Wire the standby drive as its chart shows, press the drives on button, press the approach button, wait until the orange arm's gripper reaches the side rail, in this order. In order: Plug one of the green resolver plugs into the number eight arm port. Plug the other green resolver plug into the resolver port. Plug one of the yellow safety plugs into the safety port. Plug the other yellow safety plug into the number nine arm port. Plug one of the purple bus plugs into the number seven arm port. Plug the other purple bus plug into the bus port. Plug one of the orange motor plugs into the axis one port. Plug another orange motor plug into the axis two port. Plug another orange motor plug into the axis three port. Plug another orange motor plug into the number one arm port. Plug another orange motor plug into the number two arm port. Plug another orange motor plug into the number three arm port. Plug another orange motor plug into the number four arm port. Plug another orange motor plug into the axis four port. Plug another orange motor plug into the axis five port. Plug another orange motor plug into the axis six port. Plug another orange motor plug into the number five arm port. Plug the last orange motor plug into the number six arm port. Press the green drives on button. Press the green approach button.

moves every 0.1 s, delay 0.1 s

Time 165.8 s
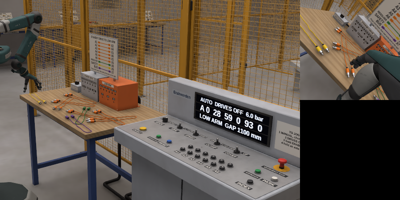C516 R278697994500600500572500569096t515488623i521606624m504606625e291567999

hold
Rm500498500
Ri498500500m500481499
Ri496500500m500456485
Ri495500500m501444462
Rm502457456
Ri498500500m502481467
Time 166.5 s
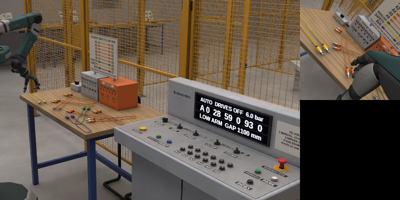C516 R278697994500600500572500569077t515488623i517605624m505554601e291567999

Rm501495486
Rm501498493
Rt500501500i499499500m500500495
R513494504506509501500t500511501i499489501
R533486509515522502500t500514501
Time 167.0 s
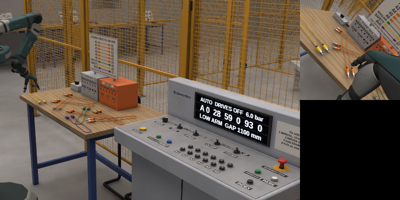C516 R279696994500600501573499568070t515489623i515604624m506543575e291567999

R544480511521530503500t500515501i500485501
R546479508524531503500t500513500i500487500
R542479504526530502500t500513500i500487500
R538478500528529502500t500513500i500489500
R535478496529527502500t500512500i500488500
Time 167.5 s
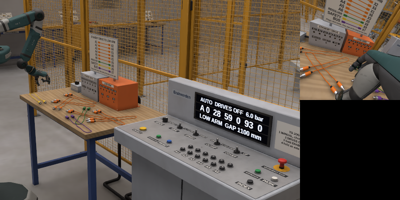C516 R301685999506590542598486516038t515510624i515582625m506544574e298561990

R533479493530526501500t500510500i500488500
R531480491532524501500t500509500i500495500
R529480491533522501500t500502500i500495500
R525479489534520501500t500502500
R519479487535518501500t500502499i500495499
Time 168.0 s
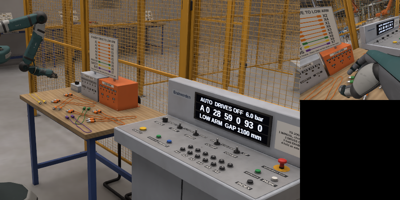C516 R319672998531554578594497465020t515523624i515571625m506544574e304565981

R513479484537516500500t501512497i502488497m500500498
R507479481538514500500t500504499i500496499m500499500
R502485484528509499500t501508498i501492498m500500498
R500494492513504499500t499495502i499507502m500500502
hold
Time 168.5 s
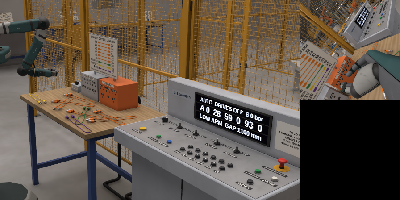C516 R325660991551505586583524450007t516531622i516561623m506543573e309574976

Rm500500502
hold
R500502499
R500508499e500507500
R500516500e500515500
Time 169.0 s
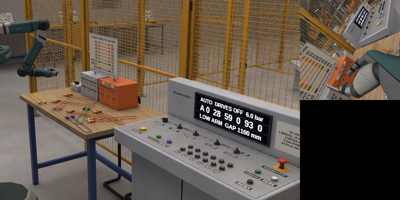C516 R325661990551503586583524449016t515525625i516569626m506543574e309575976

R500522500e500521500
R500526500e501526500
R500527500e501527500
R500524500e500524500
R500522500e500521500
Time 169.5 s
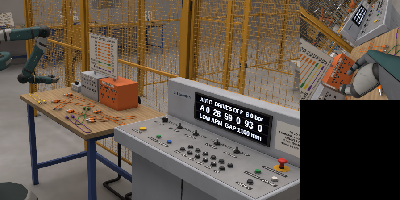C516 R325674990551503586583524449016t515525625i516569626m506543574e310588976

R500521500e500521500
R500520500e500519500
R500519500e500518500
R500516500e499515500
R500509500
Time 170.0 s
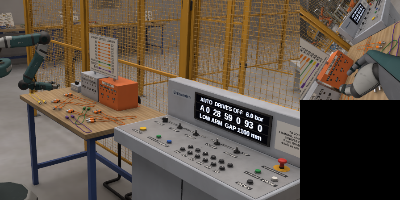C516 R325685990551503586583524449016t515525625i516569626m506543574e310599976

hold
hold
hold
hold
B503500500
B512500499
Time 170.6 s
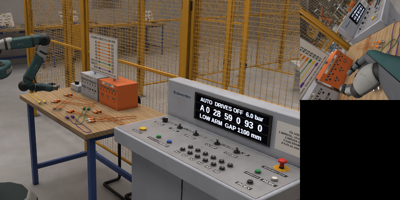C516 R325687991551503586583524449016t515525625i516569626m506543574e309601976

B526500497
B539500496
B549500495
B556500495
B560500494
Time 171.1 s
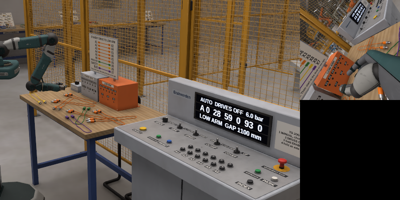C516 R341687992552503585582524449016t515525625i516569626m506543574e326601977

B562500493
B560499493
B554500494
B546500497
B535500497
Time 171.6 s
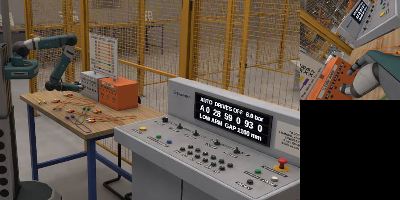C516 R374687994554504584581524447016t515525625i515569626m506543574e358601980

B522500498
B509500500
B500500508
B494500521
B491500536
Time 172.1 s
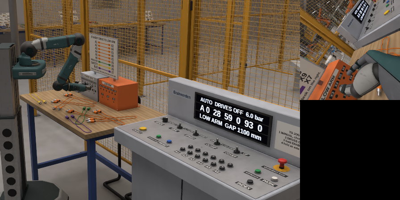C516 R384687995554503584581524447016t515525625i515569626m506543574e368601981

B488499549
B485499559
R499499501 B483499566
B482499571
R500500500 B482499573
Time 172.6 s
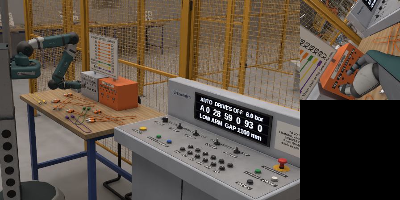C516 R367687999537503593590524463016t515525625i515569626m506543574e354601997

R500500500500500500500 B482499571
B483499566
R500500499 B485499558
B488499548
B492499535
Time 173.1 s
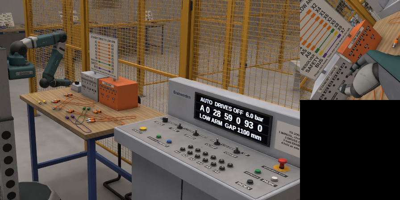C516 R338687999512503599596524487016t515525625i516569626m506543574e330601999

B495500521
hold
R501500499
hold
hold
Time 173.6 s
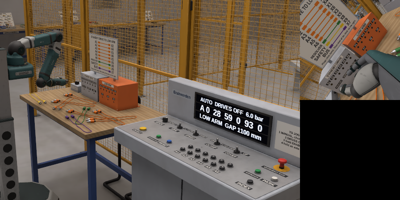C516 R329687999505503600597524494016t515525625i515569626m506543574e323601999

R500500500500500500500
hold
hold
R515511487489504497500
R530522473478508495500
R536526468474508496500
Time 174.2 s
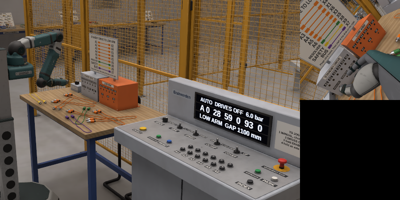C516 R332689999508510599597522490016t515525625i516569626m506543575e325601999

R537526468474507497500
R537527469474505498500
R538527469474504500500
R538527468475502502500
R539526468475501504500
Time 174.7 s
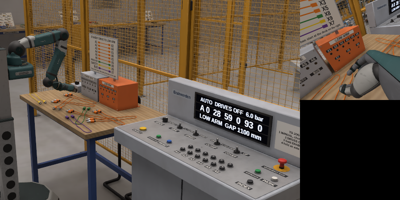C516 R352706999520554582596507472016t515525625i516569626m506543575e339595997

R539526469476499505500
R539527468477497506500
R539528467478496508500
R538526469480495508500
R524515479488496505500
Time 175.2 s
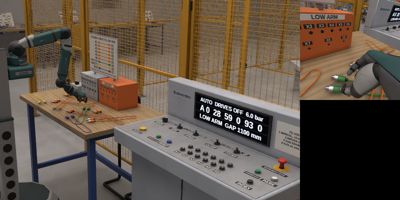C516 R373722999511585552596504473016t515525625i516569626m506543575e346590980

hold
hold
R500500498
R501501500500500501500
R504505511499498503500
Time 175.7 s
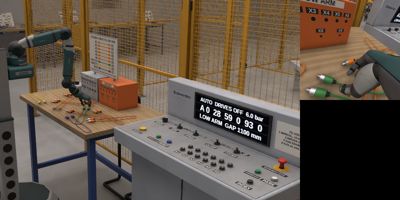C516 R378726994505590543597506476016t515525625i516569626m506543575e347590976

R506509522499496504500
R506514523500497504500
R504517517500498503500
R502516510
R501513506
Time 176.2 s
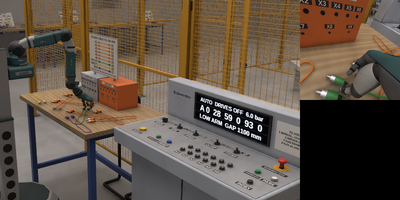C516 R381732999498591542597512480016t515525625i516569626m506543575e347595981

R500507503
R500502501
R500502500500500500500
Ri499501500
Rt500505500i499498500
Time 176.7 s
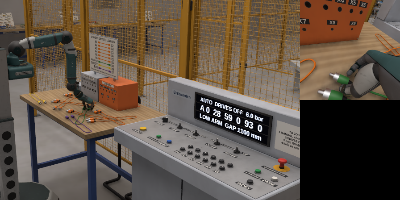C516 R381735999497590542597512481016t515525625i516568625m506543574e347598982

Rt500507500i499496500
R499502500
Rt500506500i500495500
Rt500505500i500495500
Rt500501500i500495500
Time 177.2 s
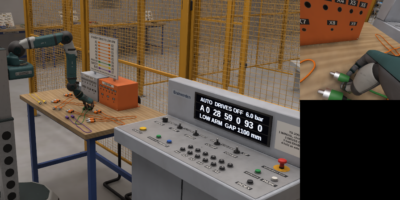C516 R381735999498590543598511481008t515531625i515565625m506543574e347598982

Rt501508498i501492498m500500499
R498496501t502517494i503483494m500500497
R499487501500501501500t503527489i505475489
R505477503503506504500t502521492i503481493m500500497
R510473505506512509500t501512496i498489496m500500497
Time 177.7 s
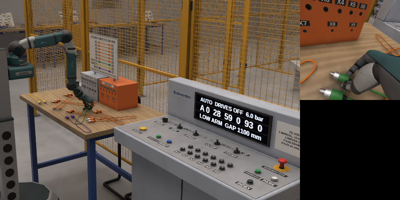C516 R381733999497590543597512481004t515534624i519562626m506544572e347596982

R517477508509520514500t505509497m500500497
R523485511511527518500t508510497i498490496m500500497
R525489512511531519500t506513496i501488496m500500497
R525490513510532519500t504516495i502485495m500500497
R526494515507527516500t502519493i502483494m500500497
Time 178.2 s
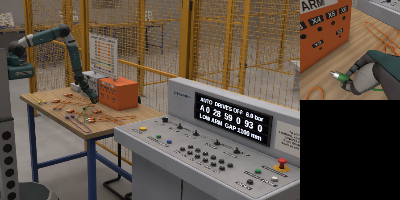C516 R391722999495580559575542449005t517533624i516562625m506544568e344586981

R527500516504520512500t502521492i503480493m500500497
R523504514502512507500t502523490i503478491
R517506511t503524490i504477490m500501498
R509505506t502522491i504478491
Rt501514495i502485495m500501499
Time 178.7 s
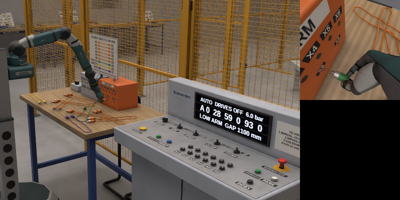C516 R403722999501575566546558433004t517535624i515563625m506544564e345591984

Rt501509497i502490497m500501499
hold
Rt501510497
R501499501501500498500
R503498503502500495500
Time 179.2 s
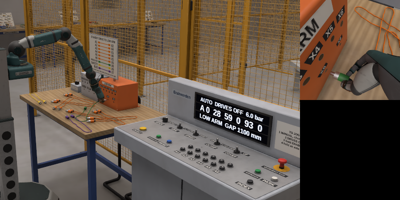C516 R404723999501575566547558433005t517534624i516563625m506545562e345592984

R503498504502500495500
hold
hold
Rt500508498i501488497
R499500500502503499500
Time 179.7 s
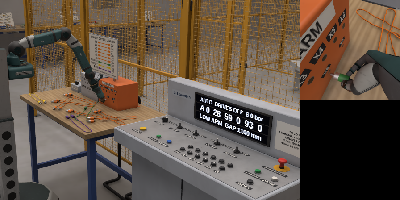C516 R405722999505573568550557435005t516535624i516564625m506545562e345592984

R498500500505509498500
R498500500505509498500t501510497
hold
R500500500501501500500
hold
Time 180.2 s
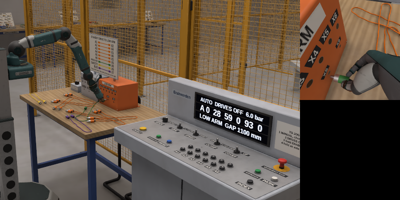C516 R405722999513569571545560434004t516535624i515562625m506545562e345592985

hold
R501500498503505498500
R501500497506509496500
R500500498505507497500i502489496
R500500499
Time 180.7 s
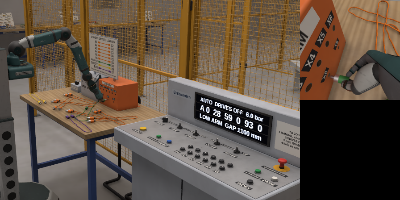C516 R406722999520565573542562433003t516535624i515562625m506545562e345592985

hold
hold
R500500500501502499500
R501500500503503499500
R502500501502502499500
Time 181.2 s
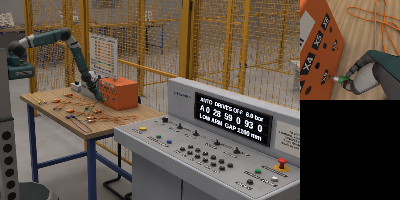C516 R406722999524563574541563434003t516535624i516561625m506545562e345592985

R503500502
R503500503t500508497i501493498
R503500503t500506498i501495499
R502500501t499496502i499505503m500498512
Rt499496503i499504503
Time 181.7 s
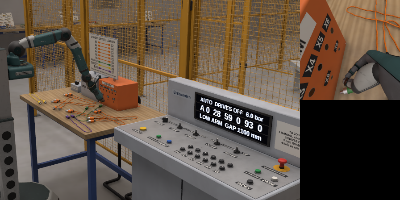C516 R407722999526561575540564434000t516542622i517554623m506545562e345593985

Rt499498502i499502502
Rt500501501i500497501
Rt500504500i501495500
Rt500504500i501495500
Rt500504499i501494498
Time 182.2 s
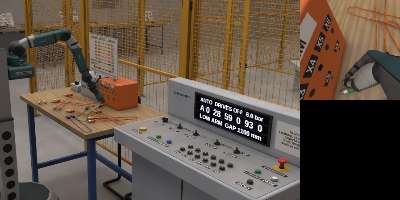C516 R407722999526561575540564434000t516540624i516555626m507543574e345593985

Rt501514495i502485494m500500498
Rt502518493i503481492m500500497
Rt501510496i502490496m500500497
Rt501502499i501497499m500500497
Rt500502499m500500497
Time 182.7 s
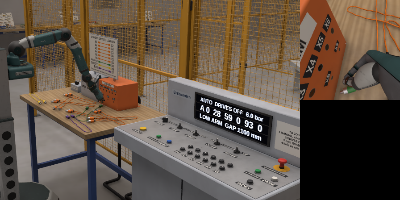C516 R407722999526561575540564434000t515543624i517552625m507543571e345593985

Rt500502499i500498499m500500497
Rm500500497
Rm500500499
hold
hold
